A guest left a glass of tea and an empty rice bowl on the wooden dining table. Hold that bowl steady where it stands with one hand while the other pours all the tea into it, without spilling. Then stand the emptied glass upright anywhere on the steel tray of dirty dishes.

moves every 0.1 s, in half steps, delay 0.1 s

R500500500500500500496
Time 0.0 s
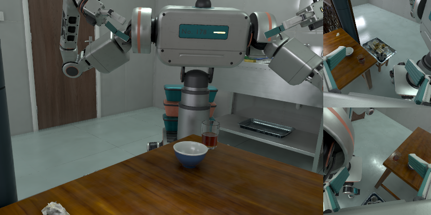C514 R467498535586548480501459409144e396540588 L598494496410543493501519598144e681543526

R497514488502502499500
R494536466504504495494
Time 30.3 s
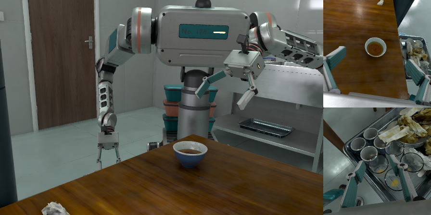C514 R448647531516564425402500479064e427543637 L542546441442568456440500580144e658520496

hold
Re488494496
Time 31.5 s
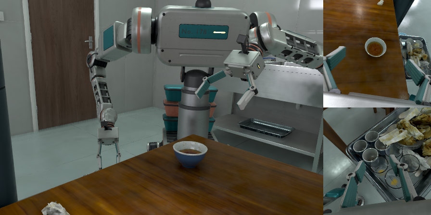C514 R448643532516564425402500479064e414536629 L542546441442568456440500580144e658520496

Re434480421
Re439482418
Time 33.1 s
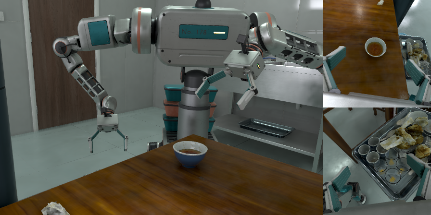C514 R447625538516564425402500479144e386514586 L542546441442568456440500580144e658520496

hold
hold
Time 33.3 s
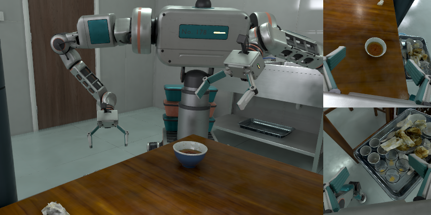C514 R447623539516564425402500479144e386513585 L542546441442568456440500580144e658520496

hold
hold
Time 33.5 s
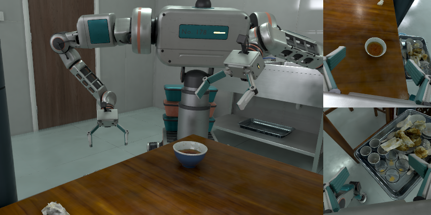C514 R447622539516564425402500479144e386513585 L542546441442568456440500580144e658520496

hold
hold
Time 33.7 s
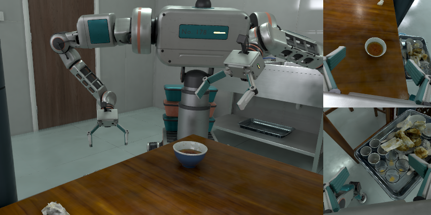C514 R447622539516564425402500479144e386513585 L542546441442568456440500580144e658520496

hold
hold
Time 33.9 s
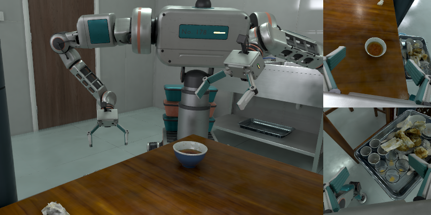C514 R447622539516564425402500479144e386513585 L542546441442568456440500580144e658520496

hold
hold
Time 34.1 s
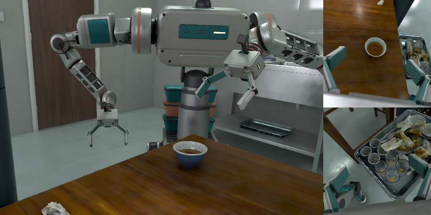C514 R447622539516564425402500479144e386513585 L542546441442568456440500580144e658520496

hold
hold
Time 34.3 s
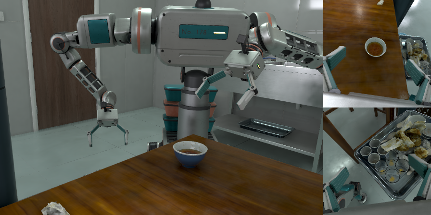C514 R447622539516564425402500479144e386513585 L542546441442568456440500580144e658520496

hold
hold
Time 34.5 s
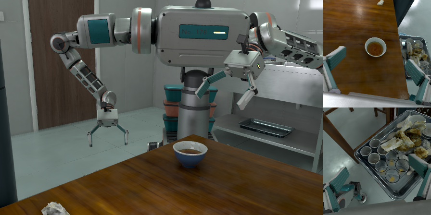C514 R447622539516564425402500479144e386513585 L542546441442568456440500580144e658520496

hold
hold
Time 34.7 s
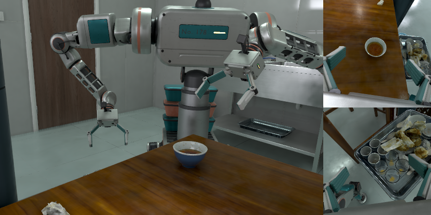C514 R447622539516564425402500479144e386513585 L542546441442568456440500580144e658520496

hold
hold
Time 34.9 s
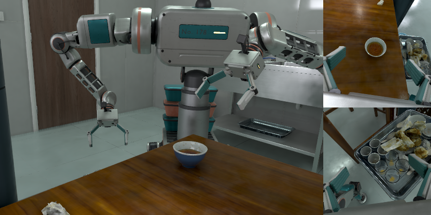C514 R447622539516564425402500479144e386513585 L542546441442568456440500580144e658520496

hold
hold
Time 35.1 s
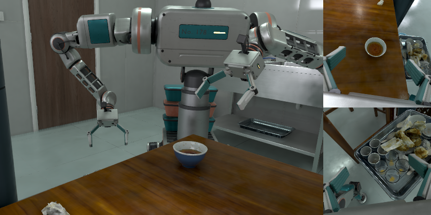C514 R447622539516564425402500479144e386513585 L542546441442568456440500580144e658520496

hold
hold
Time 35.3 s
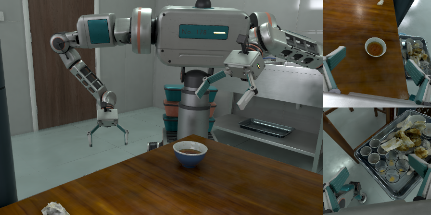C514 R447622539516564425402500479144e386513585 L542546441442568456440500580144e658520496

hold
hold
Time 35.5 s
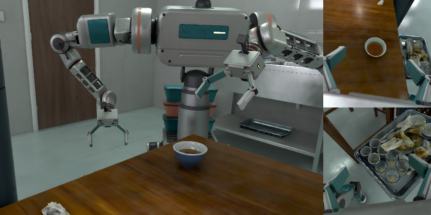C514 R447622539516564425402500479144e386513585 L542546441442568456440500580144e658520496

hold
hold
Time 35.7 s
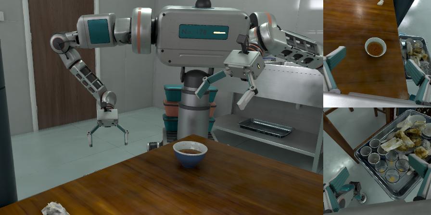C514 R447622539516564425402500479144e386513585 L542546441442568456440500580144e658520496

hold
hold
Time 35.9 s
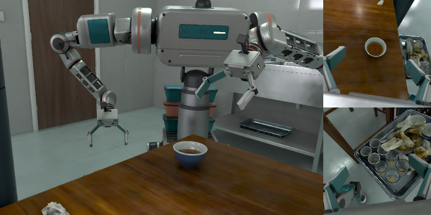C514 R447622539516564425402500479144e386513585 L542546441442568456440500580144e658520496

hold
hold
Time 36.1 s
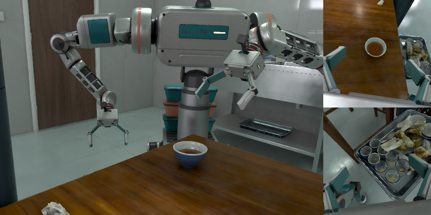C514 R447622539516564425402500479144e386513585 L542546441442568456440500580144e658520496

hold
hold
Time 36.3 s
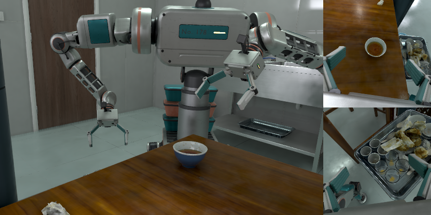C514 R447622539516564425402500479144e386513585 L542546441442568456440500580144e658520496

hold
hold
